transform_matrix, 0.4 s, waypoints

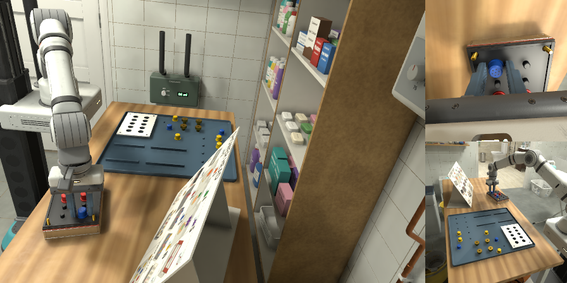R 373 -624 55, 0 -1 -100, -97 -24 0, 29. Base. Camera 643 -1196 614, 4 86 -50, 99 1 10
matrix: 0.240 -0.971 0.000 0.373 -0.971 -0.240 -0.010 -0.624 0.009 0.003 -1.000 0.055; gripper: 0.029
base: 0.000 0.000 0.000

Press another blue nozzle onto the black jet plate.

matrix: 0.240 -0.971 0.000 0.372 -0.971 -0.240 -0.009 -0.615 0.008 0.003 -1.000 0.077
